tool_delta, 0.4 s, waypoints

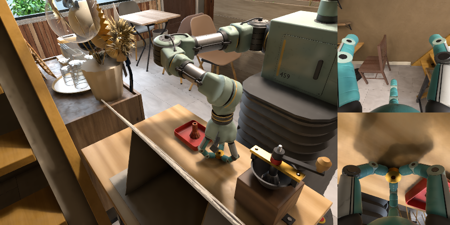R 126 540 517, 0 100 0, -61 0 79, 24, tips 0 -21 132, 18 10 132, -17 9 132. L 437 159 76, -74 7 -67, -63 -43 64, 142, tips 0 82 147, 71 -41 147, -71 -41 147. Base. Camera 540, -4 57 82, 100 7 0

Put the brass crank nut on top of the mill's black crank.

R500500482500500498484t500505497i492496495m508496495 L500500500 B500500500
